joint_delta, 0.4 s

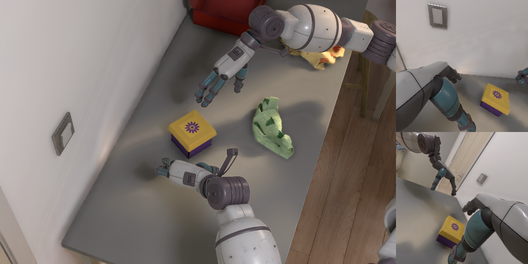R joints 117 17 -61 83 95 -62 -21, 803 194 189, 4 30 -95, 15 94 31, 119, tips 22 -14 152, 30 130 154, 6 130 155. L joints 5 88 42 122 -112 53 -93, 706 434 162, 37 -52 -77, -82 -58 0, 119, tips 21 14 152, 30 -130 154, 6 -130 155. Torso joints 252. Camera 89 1111 1631, 38 -43 -82, -73 -68 2

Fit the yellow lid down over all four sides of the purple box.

done
